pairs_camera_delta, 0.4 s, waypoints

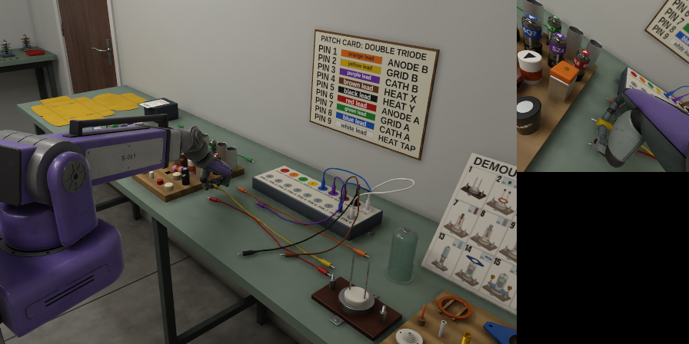R -136 55 1460, -12 86 49, 81 -20 55, 0, tips 18 37 103, 19 60 104, 7 34 77, -8 30 70, -17 31 62. Base. Camera 708, 1 -90 -43

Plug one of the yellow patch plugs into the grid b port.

position x=+19 y=-34 z=-17 rotation rx=+2.3 ry=-0.6 rz=-6.2 thumb thumb_x=+0 thumb_y=+1 thumb_z=-1 index index_x=+0 index_y=-3 index_z=-1 middle middle_x=+0 middle_y=+0 middle_z=+0 ring ring_x=-1 ring_y=+0 ring_z=-1 little little_x=+1 little_y=+0 little_z=+1 | base forward=+0 left=+0 turn_left=+0.0
